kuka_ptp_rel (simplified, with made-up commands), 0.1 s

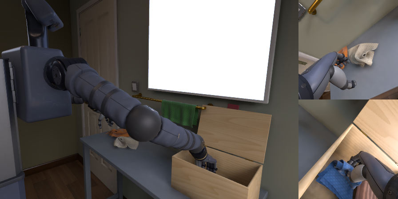R joints 7 69 -30 78 67 -26 8, 491 -550 45, 3 0 -100, 100 -9 3, 2, tips 14 43 122, 21 60 124, 4 59 124, -13 56 122, -28 58 109. L joints 46 45 -73 123 23 -77 67, 462 126 143, 0 0 -100, -99 14 0, 62, tips 15 -8 125, 21 -85 125, 4 -85 126, -13 -86 122, -27 -85 110. Torso joints 799. Camera -224 -815 506, 77 63 -15, 63 -77 1

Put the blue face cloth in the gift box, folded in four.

R: PTP_REL {A1 0.88, A2 -0.76, A3 -0.18, A4 -0.87, A5 0.15, A6 -0.39, A7 -0.86}
R: GRIP(0.0)
L: GRIP(62.0)
